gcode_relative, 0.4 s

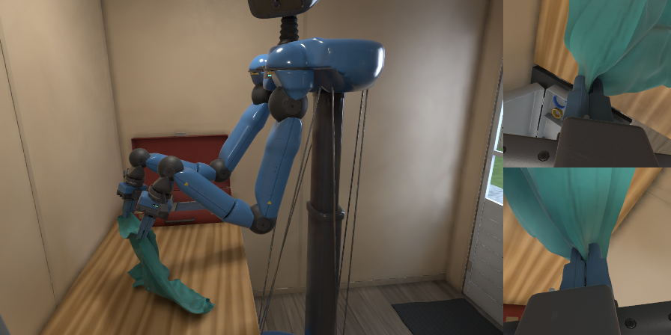R 641 -38 285, 30 3 -95, 70 67 24, 6. L 531 212 325, 45 0 -89, -89 -11 -45, 5. Base. Camera 297 1166 785, -11 -96 -27, -99 12 -2

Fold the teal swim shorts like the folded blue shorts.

T1 G91 G1 X10.5 Y-43.1 Z48.9 A4.0 B-5.6 C-10.9 S0.0
T2 G91 G1 X37.3 Y-29.0 Z45.5 A0.6 B-5.0 C-0.2 S0.0
